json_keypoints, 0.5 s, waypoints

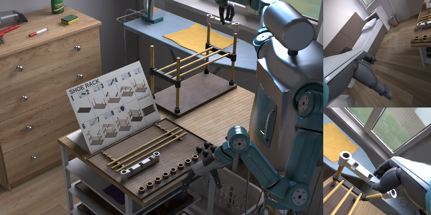R 55 -791 361, 1 0 -100, -83 -55 0, 14, tips 15 31 124, 24 61 125, 7 61 125. L 444 311 234, 0 0 -100, -100 0 0, 96, tips 15 12 123, 21 -106 124, 4 -106 125. Base. Camera 811 1601 1362, -15 -84 -52, -98 17 0
{"right": {"points": [54.5, -791.4, 480.8, 69.6, -781.9, 360.9, 40.9, -801.0, 360.7], "thumb": [15.2, 31.5, 123.8], "index": [23.7, 60.8, 125.4], "middle": [6.6, 61.1, 124.6]}, "left": {"points": [443.6, 310.5, 353.9, 385.6, 310.5, 233.9, 501.6, 310.5, 233.9], "thumb": [15.2, 12.0, 123.1], "index": [21.2, -105.7, 124.2], "middle": [4.1, -106.2, 125.3]}, "base": [0.0, 0.0, 0.000]}

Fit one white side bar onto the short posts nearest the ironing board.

{"right": {"points": [52.8, -787.8, 468.9, 63.4, -785.6, 348.9, 46.6, -796.4, 348.9], "thumb": [18.0, 53.0, 116.1], "index": [21.7, 49.8, 121.5], "middle": [5.5, 52.3, 120.9]}, "left": {"points": [443.4, 310.6, 353.6, 385.4, 310.6, 233.6, 501.4, 310.6, 233.6]}, "base": [0.1, 0.1, 0.000]}
